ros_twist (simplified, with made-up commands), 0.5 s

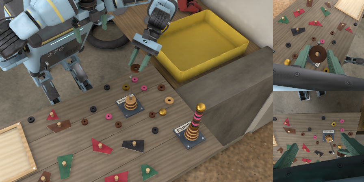R 365 18 374, 0 0 -100, 0 100 0, 110. L 525 105 253, 12 -68 -72, -99 -17 0, 43. Base. Camera 1081 -413 1033, -46 43 -78, 67 74 1

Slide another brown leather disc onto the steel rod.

right_twist: {linear: {x: 0.000, y: 0.000, z: 0.000}, angular: {x: 0.00, y: 0.00, z: 0.00}}
right_gripper: {position: 0.110}
left_twist: {linear: {x: 0.011, y: -0.063, z: -0.015}, angular: {x: 0.00, y: 0.00, z: 0.00}}
left_gripper: {position: 0.034}
cmd_vel: {linear: {x: 0.000, y: 0.000}, angular: {z: 0.000}}
